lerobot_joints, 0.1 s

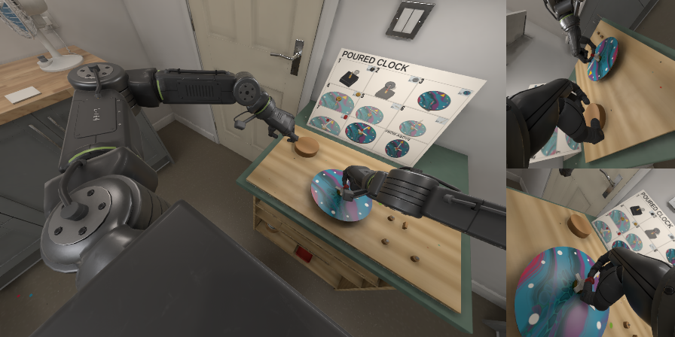R joints 93 36 -105 122 44 -59 71, 477 -26 70, 7 1 -100, 87 49 7, 3, tips 15 27 90, 16 47 92, 6 37 53, -9 36 47, -18 35 43. L joints 98 69 -102 115 104 -42 -47, 493 204 121, 33 0 -95, -17 98 -6, 18, tips 14 -18 90, 14 -61 91, 5 -37 62, -8 -34 55, -18 -33 50. Torso joints 683. Base. Camera 113 45 504, 48 35 -80, 59 -81 0
{"right_j1.pos": 92.8, "right_j2.pos": 36.1, "right_j3.pos": -105.5, "right_j4.pos": 121.7, "right_j5.pos": 44.4, "right_j6.pos": -59.4, "right_j7.pos": 71.4, "right_grip.pos": 3, "right_thumb_x.pos": 14.9, "right_thumb_y.pos": 27.0, "right_thumb_z.pos": 90.3, "right_index_x.pos": 16.0, "right_index_y.pos": 47.1, "right_index_z.pos": 92.3, "right_middle_x.pos": 5.5, "right_middle_y.pos": 37.5, "right_middle_z.pos": 53.1, "right_ring_x.pos": -8.7, "right_ring_y.pos": 35.9, "right_ring_z.pos": 47.0, "right_little_x.pos": -18.5, "right_little_y.pos": 35.4, "right_little_z.pos": 43.0, "left_j1.pos": 97.8, "left_j2.pos": 69.3, "left_j3.pos": -102.1, "left_j4.pos": 115.2, "left_j5.pos": 104.0, "left_j6.pos": -42.1, "left_j7.pos": -47.3, "left_grip.pos": 22, "left_thumb_x.pos": 14.2, "left_thumb_y.pos": -17.9, "left_thumb_z.pos": 90.3, "left_index_x.pos": 13.9, "left_index_y.pos": -60.6, "left_index_z.pos": 91.1, "left_middle_x.pos": 5.1, "left_middle_y.pos": -36.7, "left_middle_z.pos": 62.1, "left_ring_x.pos": -8.3, "left_ring_y.pos": -33.9, "left_ring_z.pos": 55.4, "left_little_x.pos": -17.9, "left_little_y.pos": -32.8, "left_little_z.pos": 50.3, "t1.pos": 683.0, "forward.pos": 0.0, "left.pos": 0.0, "turn_left.pos": 0.0}

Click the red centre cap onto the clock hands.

{"right_j1.pos": 92.2, "right_j2.pos": 36.2, "right_j3.pos": -105.7, "right_j4.pos": 121.9, "right_j5.pos": 43.1, "right_j6.pos": -59.4, "right_j7.pos": 71.9, "right_grip.pos": 0, "right_thumb_x.pos": 16.8, "right_thumb_y.pos": 42.0, "right_thumb_z.pos": 82.2, "right_index_x.pos": 18.4, "right_index_y.pos": 32.5, "right_index_z.pos": 82.1, "right_middle_x.pos": 5.5, "right_middle_y.pos": 37.5, "right_middle_z.pos": 53.0, "right_ring_x.pos": -9.1, "right_ring_y.pos": 36.3, "right_ring_z.pos": 47.4, "right_little_x.pos": -18.2, "right_little_y.pos": 35.4, "right_little_z.pos": 43.1, "left_j1.pos": 97.8, "left_j2.pos": 69.3, "left_j3.pos": -102.1, "left_j4.pos": 115.2, "left_j5.pos": 104.0, "left_j6.pos": -42.1, "left_j7.pos": -47.3, "left_grip.pos": 22, "left_thumb_x.pos": 14.2, "left_thumb_y.pos": -17.7, "left_thumb_z.pos": 90.4, "left_index_x.pos": 13.9, "left_index_y.pos": -60.7, "left_index_z.pos": 91.2, "left_middle_x.pos": 5.6, "left_middle_y.pos": -36.7, "left_middle_z.pos": 62.1, "left_ring_x.pos": -8.4, "left_ring_y.pos": -33.3, "left_ring_z.pos": 55.4, "left_little_x.pos": -17.2, "left_little_y.pos": -32.7, "left_little_z.pos": 49.8, "t1.pos": 683.0, "forward.pos": 0.0, "left.pos": 0.1, "turn_left.pos": 0.0}
